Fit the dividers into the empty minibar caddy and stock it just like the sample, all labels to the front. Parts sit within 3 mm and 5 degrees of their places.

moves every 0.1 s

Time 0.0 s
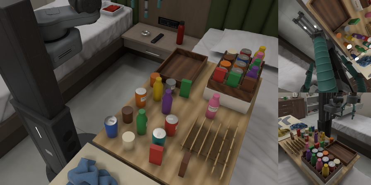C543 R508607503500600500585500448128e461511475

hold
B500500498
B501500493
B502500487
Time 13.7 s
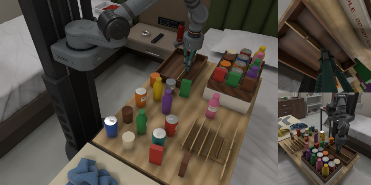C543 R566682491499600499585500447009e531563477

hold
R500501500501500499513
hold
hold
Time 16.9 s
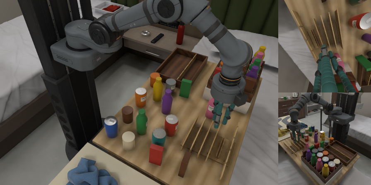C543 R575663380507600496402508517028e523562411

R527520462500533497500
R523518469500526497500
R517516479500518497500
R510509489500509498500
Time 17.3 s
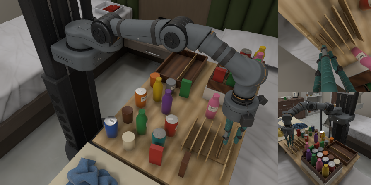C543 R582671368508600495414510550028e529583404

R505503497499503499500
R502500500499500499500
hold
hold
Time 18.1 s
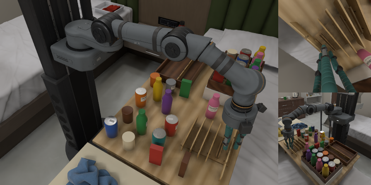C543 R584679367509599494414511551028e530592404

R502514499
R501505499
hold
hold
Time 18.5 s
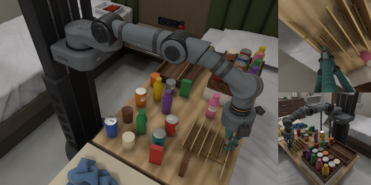C543 R585682367509599494415511551010e530595404

hold
hold
hold
hold
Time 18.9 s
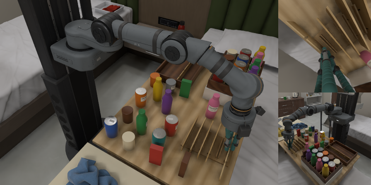C543 R585682367509599494415511551009e530595404

hold
R500487500
R499472501
R498457504500498500500
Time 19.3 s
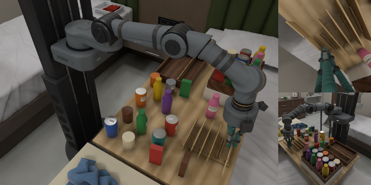C543 R585674367510599493414512550009e530589404

R497450509500495501500
R495449516499490502500
R493452524499484503500
R490457534499478503500
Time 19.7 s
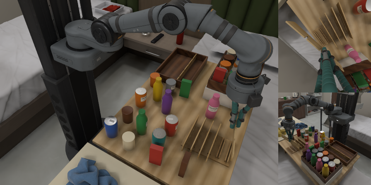C543 R583652374510599493406512533009e527571409

R488464541499473504500
R487473547499469504500e485464524
R487480551499466504500e485469524
R486485552499464504500
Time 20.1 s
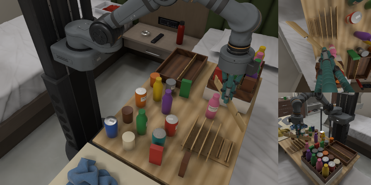C543 R578641395509599494401508486009e520554420

R485487553499464504500
R485489554499464504500
R486490555499463504500
R486492555499463504500
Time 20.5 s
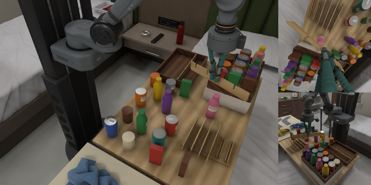C543 R573636415507600495419503442009e514544432

R486494555499463504500
R486496555499463504500
R485497555499463504500
R485499555500463503500
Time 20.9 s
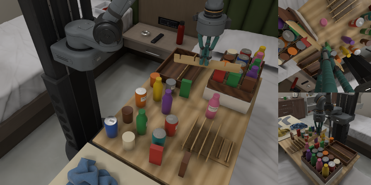C543 R566634442505600496468498405009e509539443

R486501554500463503500
R486502554500464503500
R486504554500464503500
R486506554501464502500
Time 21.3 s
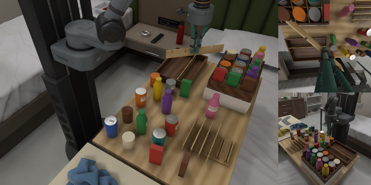C543 R561635466503600497524497403009e507537454

R486508553501465502500
R487512552501465502500
R487518550500467502500
R489528544501471501500
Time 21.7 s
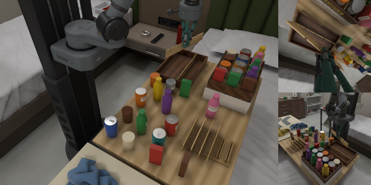C543 R556641486501600498564498424009e509539465

R491537538501475501500
R493544527501481501500
R496548517501488500500
R498543509502494499500
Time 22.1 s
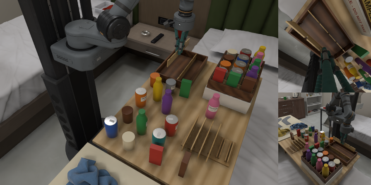C543 R553662499499600499585500447009e516546476

R500533503
R500518499501500500500
hold
hold
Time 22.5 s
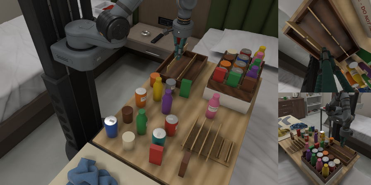C543 R553668499500600500585500448009e519551479

hold
R501507500500501499500
R502514501
R501519501
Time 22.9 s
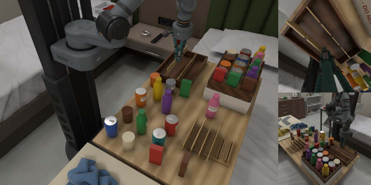C543 R553672499500600500585500447009e520553479

R500521500
R500521500
R500520500
R501513500
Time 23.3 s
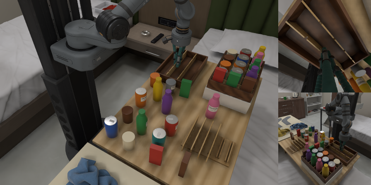C543 R553680500500600500585500447009e524559482

R501506500
hold
R500501499500500500513
hold
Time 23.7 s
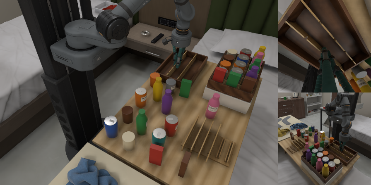C543 R553682499500600500585500447012e524560482

hold
hold
hold
hold
hold
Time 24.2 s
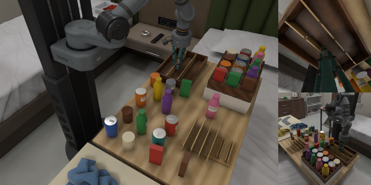C543 R553682499500600500585500447022e524560482

hold
hold
R499500501
hold
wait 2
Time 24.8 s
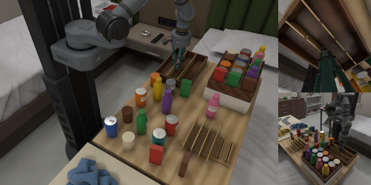C543 R553682500500600500585500447022e524560482

R500488500
R499475499
R499466492
R498464483
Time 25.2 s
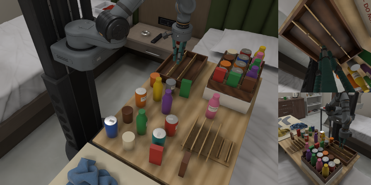C543 R553671497501600500585500447022e520553479

R497468470
R496475458
R495483451
R495488449
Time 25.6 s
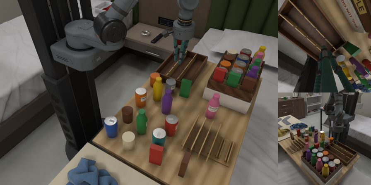C543 R551661482501600501585500447022e514544465

R495491449
R496492449499499501500
R497494449
R498495449499500500503
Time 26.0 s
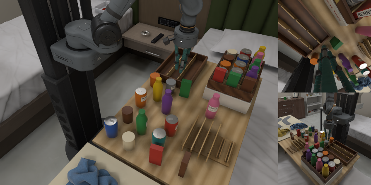C543 R548658457500600500585500448022e509541450

R500496448
R503498448
R506500449
R508502449
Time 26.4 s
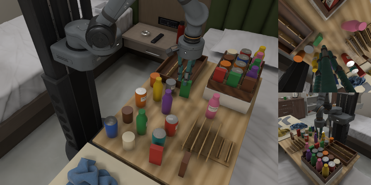C543 R550657434500600500585500448025e507541437

R510503449500499500500
R513505450
R515507451499500500500
R517508452
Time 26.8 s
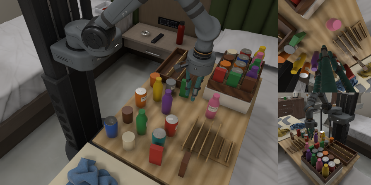C543 R555659412499600500586501449025e511547425

R519510453
R521511454
R522511454
R522512454499499499503
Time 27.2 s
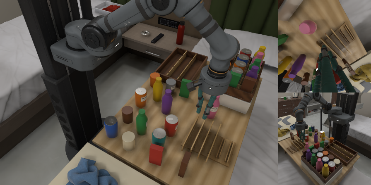C543 R563664391499600500586501449025e517558413

R522513455
R521513457
R518513464
R513512475
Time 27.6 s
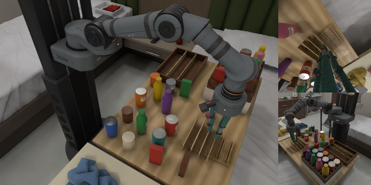C543 R570669375499600500586501449028e524574404

R508507488
R503502496
hold
hold
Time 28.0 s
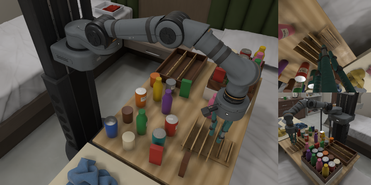C543 R572671372500600500586500449028e525579402

hold
R501510500
R500521500
R500525500
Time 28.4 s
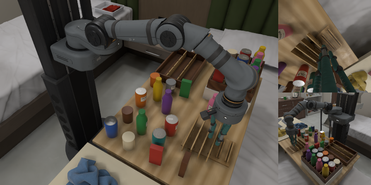C543 R572675372500600500586500449028e525581402

R500523500500500500472
R500514500
R501505499
hold
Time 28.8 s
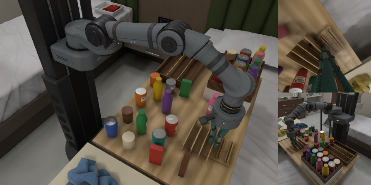C543 R572682372500600500586500449010e526585401

R500500500
hold
hold
R500488500
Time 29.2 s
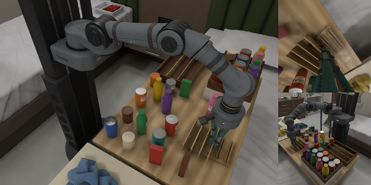C543 R572681372500600500586500449009e526585401

R500473500
R498460502500499500500
R497453506500498500500
R495451512500496501500
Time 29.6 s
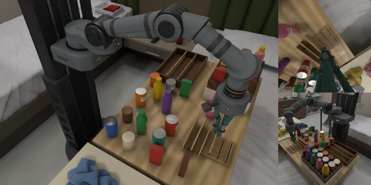C543 R572663374501600499587499451009e523574403

R491453519500494501500
R487459528501491501500
R483466536501489501500
R481477542501487501500e479466522
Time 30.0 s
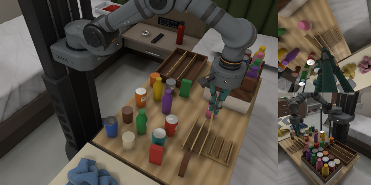C543 R566646387501600499593498464009e516556411

R480485547501485502500e479472523
R482493550501484502500
R485498552501483501500
R489501553501483501500
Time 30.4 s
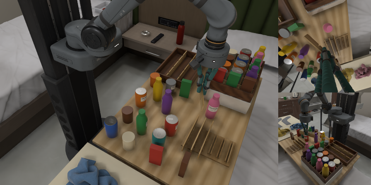C543 R559644408501600499599499488009e508545422

R493503553500483501500
R497506553500484501500
R499508552501484501500
R501509552501484501500
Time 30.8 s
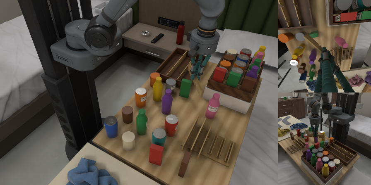C543 R558647431500600499599500513009e508542434

R502509552501484500500
R503510552501484500500
R505511552500484500500
R506512551500484500500
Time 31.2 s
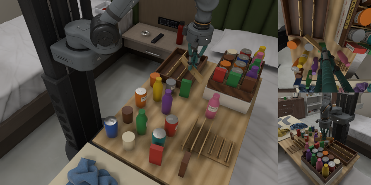C543 R560651454500600499593501536009e512544446

R507512551501484500500
R507512550501484500500
R507512550501484499500
R507512551501485499500
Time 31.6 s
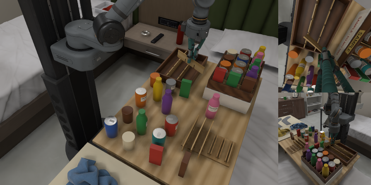C543 R564657476500600500582501558009e518548459

R507513551500485500500
R507513551500484500500
R508513550501484499500
R507514550501485499500
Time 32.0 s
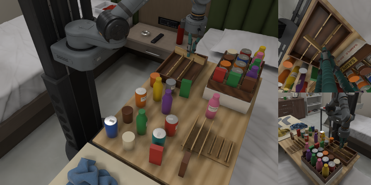C543 R567662499499600499566501575009e524554475

R507514548501486499500
R506514539500488499500
R504512527500491500500
R502507514
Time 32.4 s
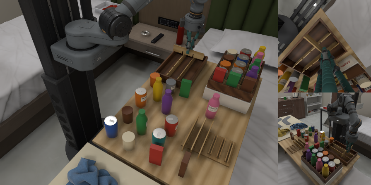C543 R570668514499600499552502585009e528562488

R501502504501499499500
hold
hold
R501507499
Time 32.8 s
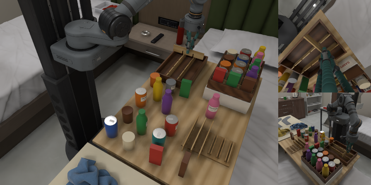C543 R570669514500600500552500585009e528562488

R501514499501501499500
R501519499
R500520499
R500521501
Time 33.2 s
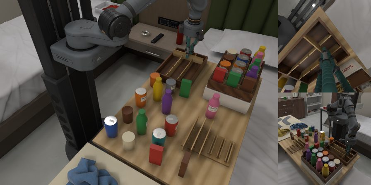C543 R570677514501600500553499585009e530567489

R500520501
R499513500
R500505500
R500501500
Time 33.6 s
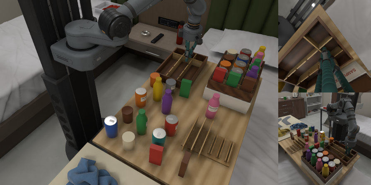C543 R570682514501600501553499585009e531570490

R500501500500500500512
hold
hold
hold
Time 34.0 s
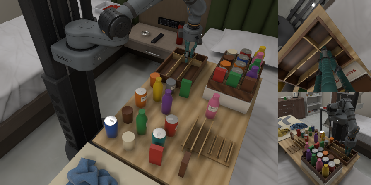C543 R570682514501600500553499585020e531570490

hold
hold
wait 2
R500487500
R499474497
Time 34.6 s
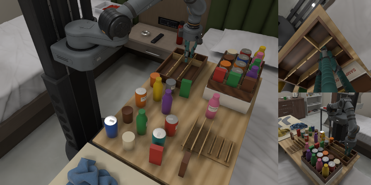C543 R570680514501600501553499585021e530569489

R496468486500504500500
R492470473500509500500
R490475460500513500500
R487481453500515501500e485480463
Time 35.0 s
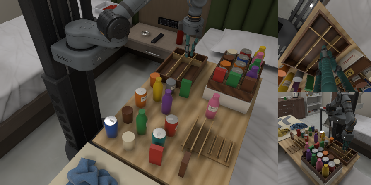C543 R568668506502600501560498580021e525557480

R486486449500516502500
R486488448500517501503
R486489449500517501503
R486490449499517501500
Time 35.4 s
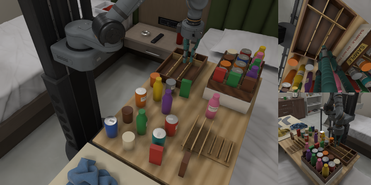C543 R561661481502600501580498560024e517550463

R488492448499517501500
R490493447500517501500
R492494446500517502500
R494495446499517501500
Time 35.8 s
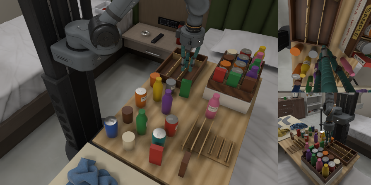C543 R556658458501600501593499537024e512545448

R497497446499517501500
R499499446500517501500
R502501445500517501500
R504502445499517500500
